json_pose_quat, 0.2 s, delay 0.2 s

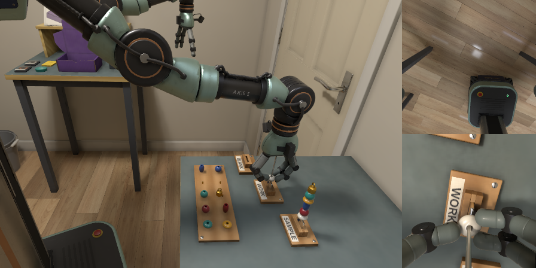R 578 -462 48, -2 1 -100, 99 -17 -2, 11, tips 0 -16 129, 12 13 132, -12 11 131. L 657 237 208, 0 0 -100, 0 -100 0, 126, tips 0 75 145, 12 -74 147, -12 -74 147. Base. Camera 154 -836 502, 42 74 -52, 88 -46 4
{"right": {"position": [0.578, -0.462, 0.048], "rotation": [0.009, -0.765, -0.644, 0.004], "gripper": 0.011, "thumb": [0.000, -0.016, 0.129], "index": [0.012, 0.013, 0.132], "middle": [-0.012, 0.011, 0.131]}, "left": {"position": [0.657, 0.237, 0.208], "rotation": [0.001, -1.000, 0.000, 0.001], "gripper": 0.126, "thumb": [0.000, 0.075, 0.145], "index": [0.012, -0.074, 0.147], "middle": [-0.012, -0.074, 0.147]}, "base": [0.000, 0.000, 0.000]}

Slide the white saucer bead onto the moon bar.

{"right": {"gripper": 0.018, "thumb": [0.000, -0.017, 0.129], "index": [0.012, 0.017, 0.130], "middle": [-0.012, 0.017, 0.131]}}
